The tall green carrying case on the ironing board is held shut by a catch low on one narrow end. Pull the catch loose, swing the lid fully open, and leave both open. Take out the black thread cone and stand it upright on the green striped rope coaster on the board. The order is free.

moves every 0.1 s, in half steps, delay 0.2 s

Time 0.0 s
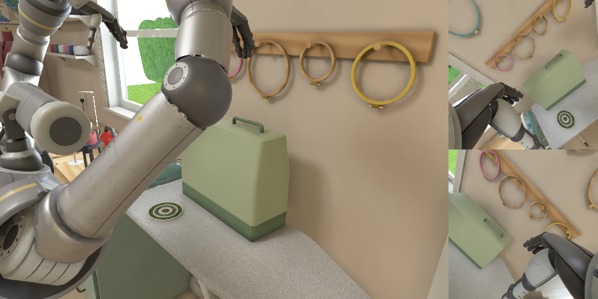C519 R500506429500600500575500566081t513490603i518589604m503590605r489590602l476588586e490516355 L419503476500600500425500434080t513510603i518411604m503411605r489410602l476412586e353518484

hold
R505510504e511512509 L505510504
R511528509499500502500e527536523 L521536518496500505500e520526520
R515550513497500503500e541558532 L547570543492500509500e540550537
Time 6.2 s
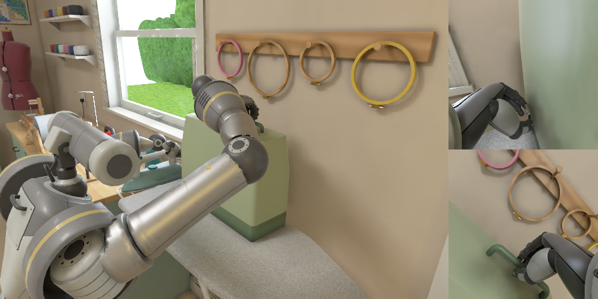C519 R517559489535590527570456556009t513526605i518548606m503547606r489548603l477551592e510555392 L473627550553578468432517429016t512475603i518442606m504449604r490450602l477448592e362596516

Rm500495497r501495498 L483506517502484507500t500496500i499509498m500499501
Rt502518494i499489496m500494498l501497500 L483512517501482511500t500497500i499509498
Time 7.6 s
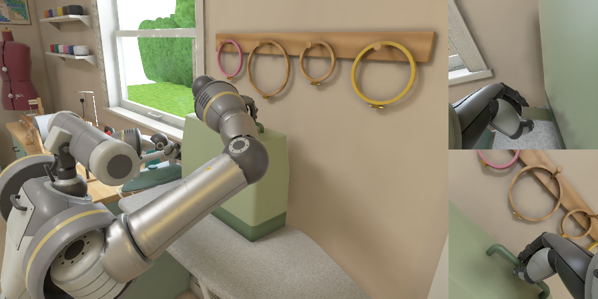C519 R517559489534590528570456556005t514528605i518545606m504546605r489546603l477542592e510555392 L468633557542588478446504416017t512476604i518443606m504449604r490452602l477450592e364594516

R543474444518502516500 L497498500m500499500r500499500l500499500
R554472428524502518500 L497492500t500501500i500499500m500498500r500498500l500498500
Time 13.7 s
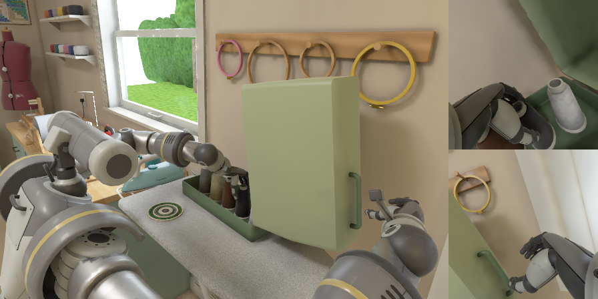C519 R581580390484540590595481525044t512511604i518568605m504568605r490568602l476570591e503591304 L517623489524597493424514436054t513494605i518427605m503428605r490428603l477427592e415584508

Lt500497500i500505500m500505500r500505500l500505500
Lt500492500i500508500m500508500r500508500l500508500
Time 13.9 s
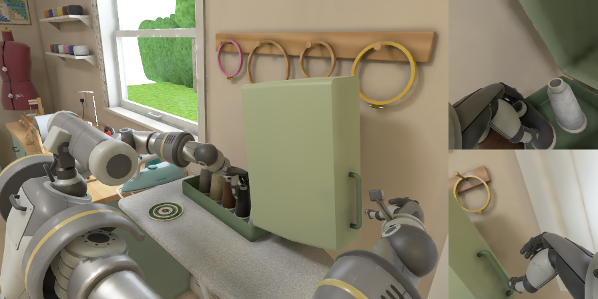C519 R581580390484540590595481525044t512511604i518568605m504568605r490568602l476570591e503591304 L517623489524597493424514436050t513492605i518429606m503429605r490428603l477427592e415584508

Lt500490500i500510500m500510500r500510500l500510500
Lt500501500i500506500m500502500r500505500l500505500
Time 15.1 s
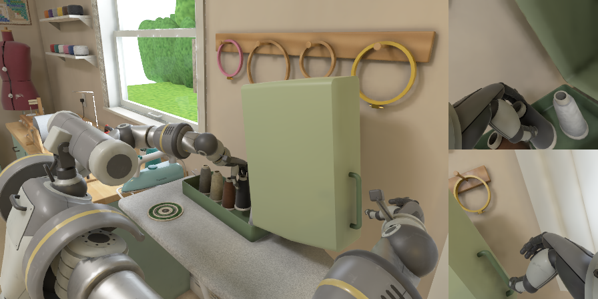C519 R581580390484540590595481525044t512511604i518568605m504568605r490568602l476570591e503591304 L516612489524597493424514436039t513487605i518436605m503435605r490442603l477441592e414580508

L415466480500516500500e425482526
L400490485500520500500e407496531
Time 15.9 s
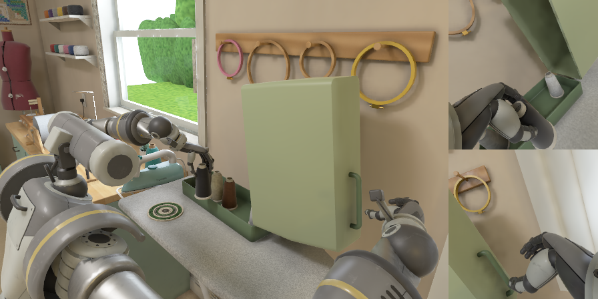C519 R581580390484540590595481525044t512511604i518568605m504568605r490568602l476570591e503591304 L479604488521597487410514459039t513487605i518436605m503435605r490442603l477441592e381578516

L403524527499522502500
L411530524499522502500
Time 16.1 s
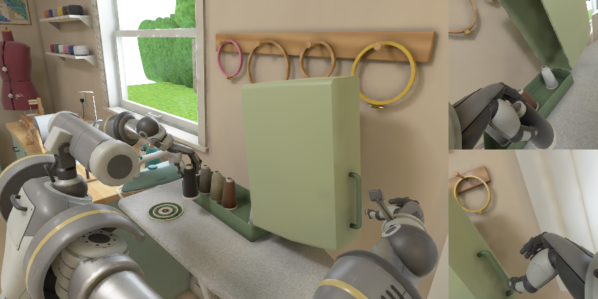C519 R581580390484540590595481525044t512511604i518568605m504568605r490568602l476570591e503591304 L465606492520597485406514470039t513487605i518436605m503435605r490442603l477441592e361584515

L428538520500516500500
L447542513500510500500
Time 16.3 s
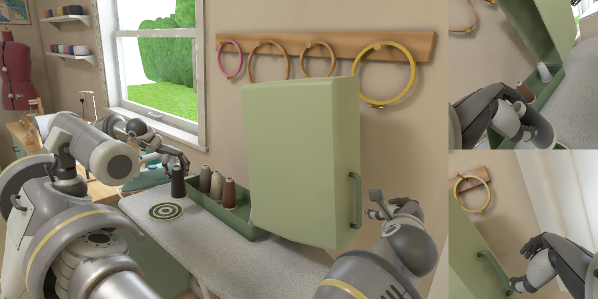C519 R581580390484540590595481525044t512511604i518568605m504568605r490568602l476570591e503591304 L457609494518597483404514475039t513487605i518436605m503435605r490442603l477441592e354586514

L467538508499506502500
L480530504
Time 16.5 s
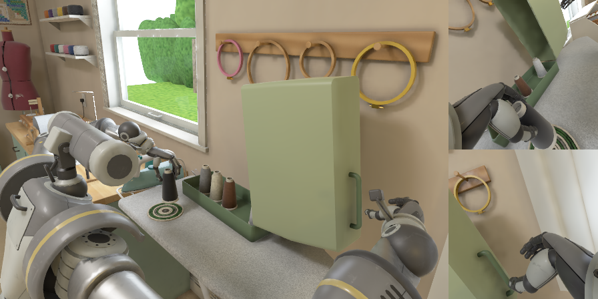C519 R581580390484540590595481525044t512511604i518568605m504568605r490568602l476570591e503591304 L450613496518597482403514480039t513487605i518436605m503435605r490442603l477441592e345589511

L493516502
hold
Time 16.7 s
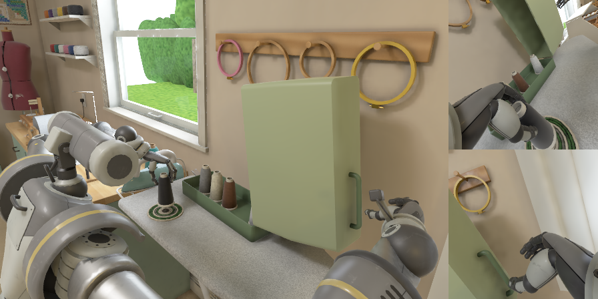C519 R581580390484540590595481525044t512511604i518568605m504568605r490568602l476570591e503591304 L447617496517597481403514482039t513487605i518436605m503435605r490442603l477441592e340590509

L500500500
hold
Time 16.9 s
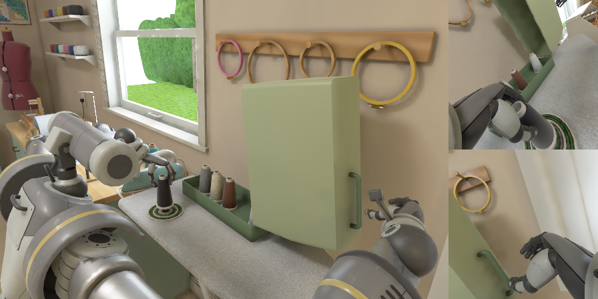C519 R581580390484540590595481525044t512511604i518568605m504568605r490568602l476570591e503591304 L446618497517597481403514482039t513487605i518436605m503435605r490442603l477441592e339591508

L500502500
L501508498
L503516500
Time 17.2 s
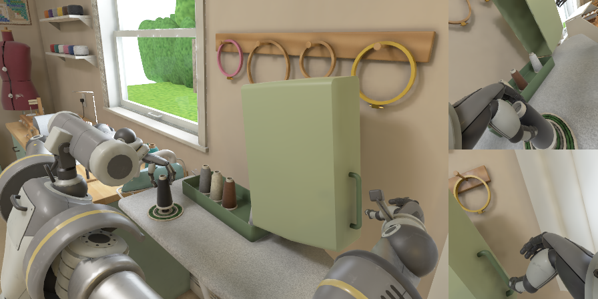C519 R581580390484540590595481525044t512511604i518568605m504568605r490568602l476570591e503591304 L446618497517597481403513482039t513487605i518436605m503435605r490442603l477441592e339591508

L502520501
L500520500
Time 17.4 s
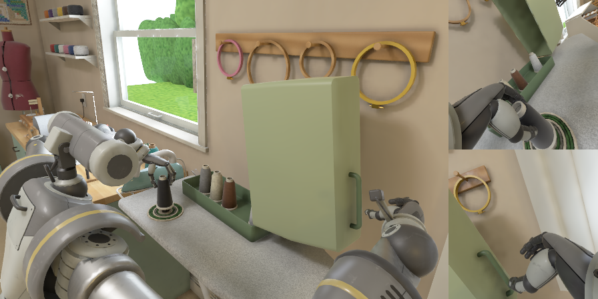C519 R581580390484540590595481525044t512511604i518568605m504568605r490568602l476570591e503591304 L447619497517597481403513482039t513487605i518436605m503435605r490442603l477441592e339591508

L500516500
L500510500
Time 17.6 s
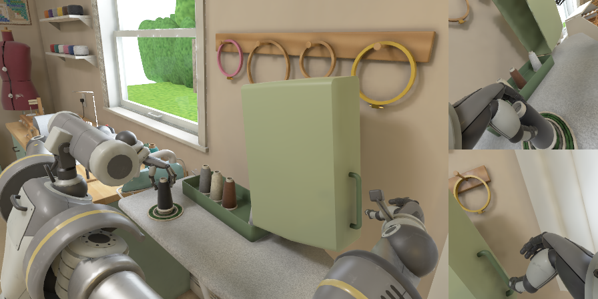C519 R581580390484540590595481525044t512511604i518568605m504568605r490568602l476570591e503591304 L447621497517597481403513482039t513487605i518436605m503435605r490442603l477441592e339591508

L500506500
Lt500481496
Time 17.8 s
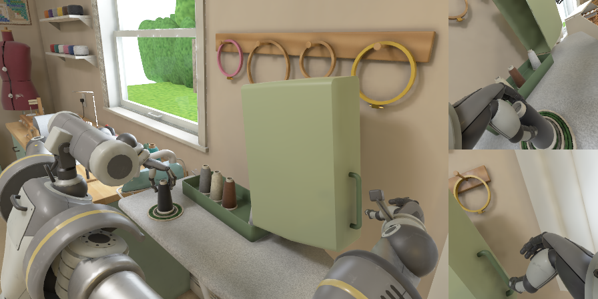C519 R581580390484540590595481525044t512511604i518568605m504568605r490568602l476570591e503591304 L447623497517597481403513482039t513487605i518436605m503435605r490442603l477441592e339592508

hold
hold
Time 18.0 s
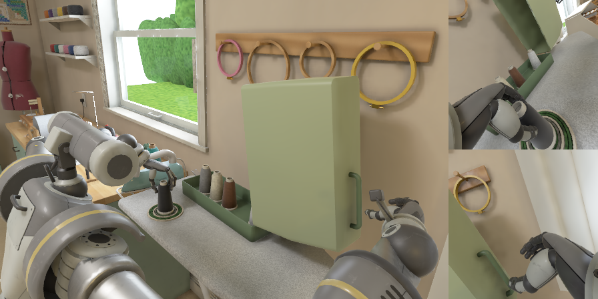C519 R581580390484540590595481525044t512511604i518568605m504568605r490568602l476570591e503591304 L447624497517597481403514482039t513487605i518436605m503435605r490442603l477441592e339592508

Lt500491499i500506500m501503500
Lt500501500i500501500m500501500
Li500499500m500499500r500499500l500499500
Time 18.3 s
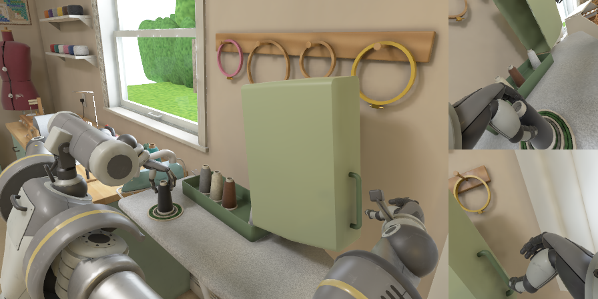C519 R581580390484540590595481525044t512511604i518568605m504568605r490568602l476570591e503591304 L447624497517597481403513482038t513487604i518436605m503435605r490442603l477441592e339592508

Lt500501500
Li500499500m500499500r500498500l500498500
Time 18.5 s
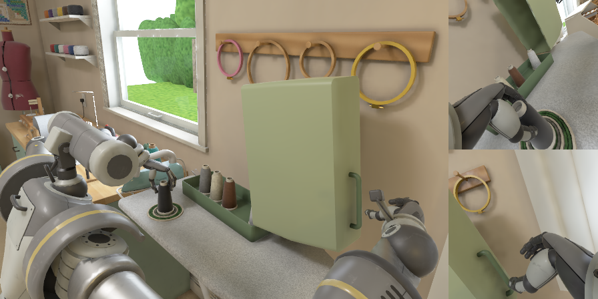C519 R581580390484540590595481525044t512511604i518568605m504568605r490568602l476570591e503591304 L447624497517597481403513482041t513489605i518435606m503435605r490442603l477441592e339592508

Lt500501500i500499500m500499500r500498500l500498500
Lt500505500i500495500m500495500r500495500l500494500
Lt500506500i500493500m500494500r500490500l500490500
Lt500504500i500495500r500489499l500490500
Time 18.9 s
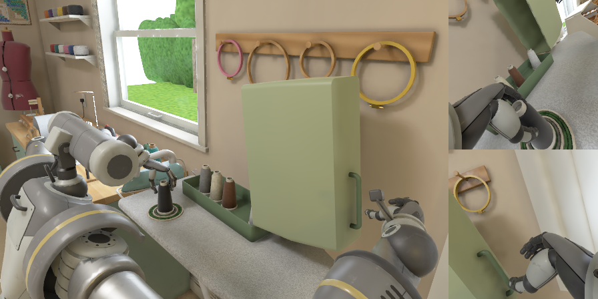C519 R581580390484540590595481525044t512511604i518568605m504568605r490568602l476570591e503591304 L447624497517597481403513482044t513489605i518433606m503433605r490439603l477438592e339592508

Lm500499500l500494500
L500490500t499500500
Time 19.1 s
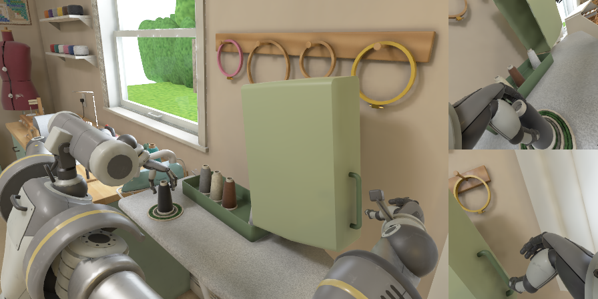C519 R581580390484540590595481525044t512511604i518568605m504568605r490568602l476570591e503591304 L447624497517597481403513482052t513494605i518428606m503428605r490433603l477431592e339592508

L500472500r500499500l500498500
L500452500e504484501
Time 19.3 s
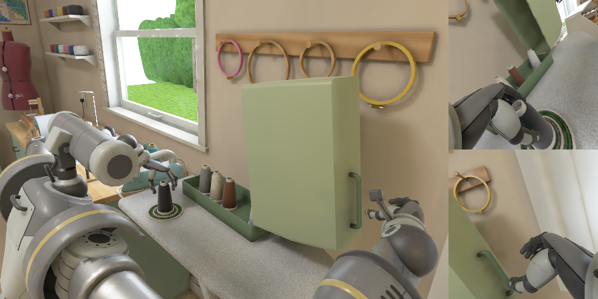C519 R581580390484540590595481525044t512511604i518568605m504568605r490568602l476570591e503591304 L447624497517597481402513482054t513494605i518428606m503428605r490428602l477427592e339592508

L500436500t500499500e506478502
L494428500
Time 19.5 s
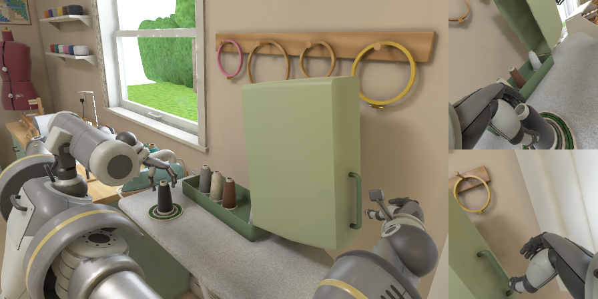C519 R581580390484540590595481525044t512511604i518568605m504568605r490568602l476570591e503591304 L447620497517597481403513482054t512494605i518428606m503428605r489428602l477426592e339592508

L485430503
L473438503
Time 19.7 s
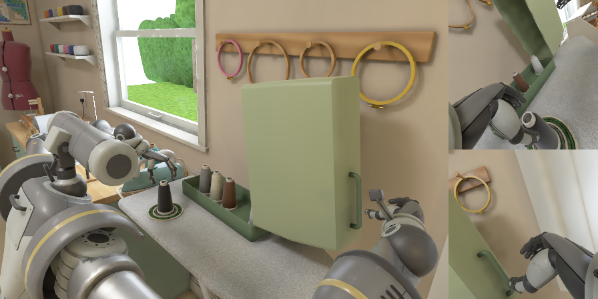C519 R581580390484540590595481525044t512511604i518568605m504568605r490568602l476570591e503591304 L446612497517597482403514482053t512494605i518428606m503428605r490428602l477426592e339589508

L462450504i500501500
L463466503
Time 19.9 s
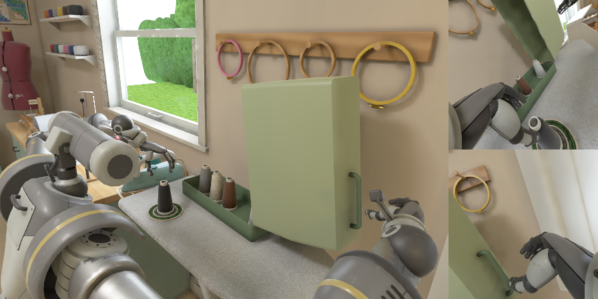C519 R581580390484540590595481525044t512511604i518568605m504568605r490568602l476570591e503591304 L444605497517597481403513482053t512493605i518428606m503428605r490428602l477426592e339588508

L470478504
L482486503
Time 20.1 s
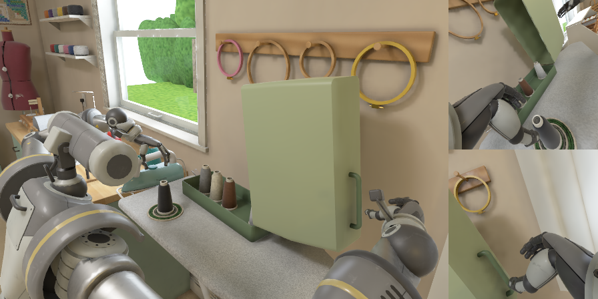C519 R581580390484540590595481525044t512511604i518568605m504568605r490568602l476570591e503591304 L440600497517597482403514482053t512493605i518428606m503428605r490428602l477426592e337587507

hold
L498498499
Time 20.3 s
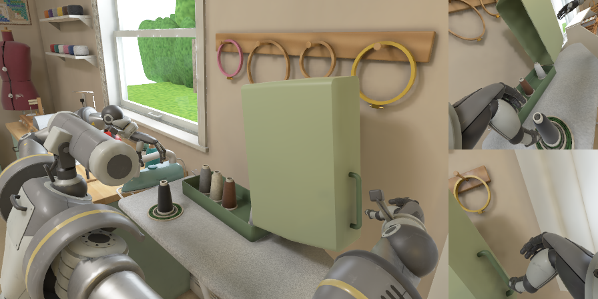C519 R581580390484540590595481525044t512511604i518568605m504568605r490568602l476570591e503591304 L437598498517597481403514482052t512493605i518428606m503428605r490428602l477426592e334587506

hold
L500500500
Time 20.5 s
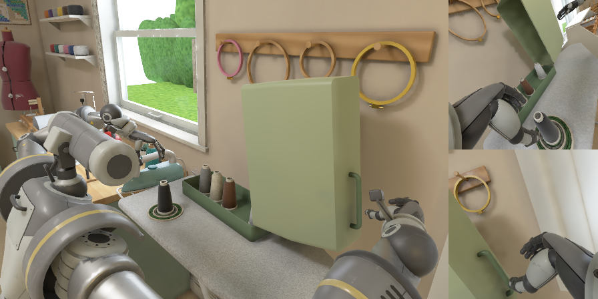C519 R581580390484540590595481525044t512511604i518568605m504568605r490568602l476570591e503591304 L437598498517597482403514482052t512493605i518428606m503428605r490428602l477426592e334588505

hold
hold
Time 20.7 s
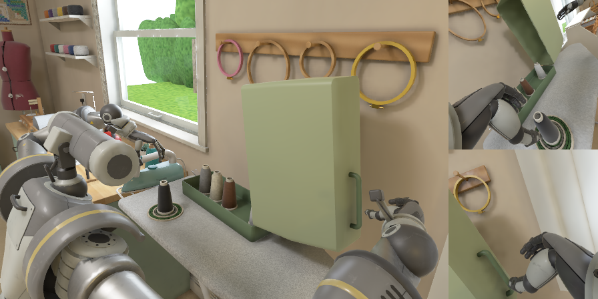C519 R581580390484540590595481525044t512511604i518568605m504568605r490568602l476570591e503591304 L437598498517597481403513482052t512493605i518428606m503428605r490428602l477426592e334588505

hold
hold
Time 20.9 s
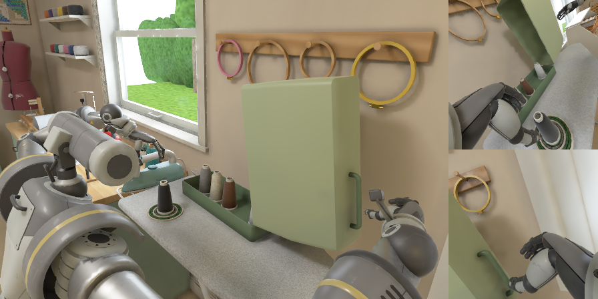C519 R581580390484540590595481525044t512511604i518568605m504568605r490568602l476570591e503591304 L437598498517597481403513482052t512493605i518428606m503428605r490428602l477426592e334588505

hold
hold
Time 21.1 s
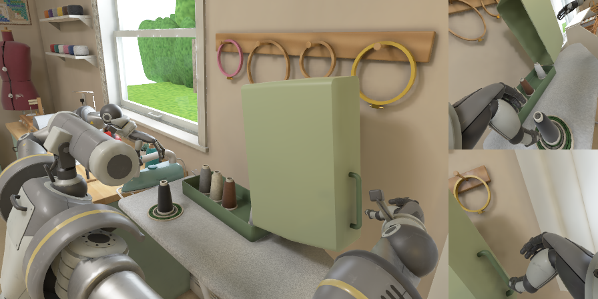C519 R581580390484540590595481525044t512511604i518568605m504568605r490568602l476570591e503591304 L437598498517597481403513482052t512493605i518428606m503428605r490428602l477426592e334588505

done
